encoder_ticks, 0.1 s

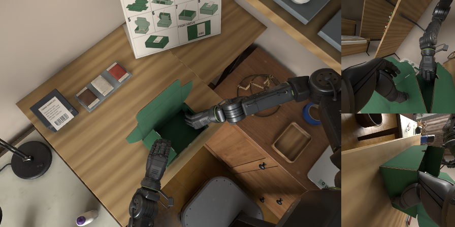R joints 71 52 -98 109 44 -30 -26, 537 -132 20, 66 -13 -74, 3 99 -14, 4, tips 14 28 104, 20 45 105, 4 44 105, -10 43 101, -22 44 91. L joints 61 55 -85 108 30 13 37, 508 53 126, 35 -68 -64, -30 57 -76, 50, tips 10 -7 104, 18 -70 105, 3 -69 105, -10 -70 102, -23 -72 92. Torso joints 799. Base. Camera 442 169 943, 17 -26 -95, -72 -69 6
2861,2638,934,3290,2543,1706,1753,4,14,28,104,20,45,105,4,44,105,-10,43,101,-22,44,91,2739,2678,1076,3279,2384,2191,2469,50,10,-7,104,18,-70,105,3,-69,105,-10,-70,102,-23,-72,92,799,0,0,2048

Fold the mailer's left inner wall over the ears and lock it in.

2848,2637,935,3281,2522,1712,1758,0,16,56,91,17,32,99,4,36,101,-10,42,100,-23,43,91,2718,2613,1061,3216,2368,2222,2457,45,12,-12,104,18,-70,105,3,-69,105,-10,-71,102,-23,-72,92,798,0,0,2048
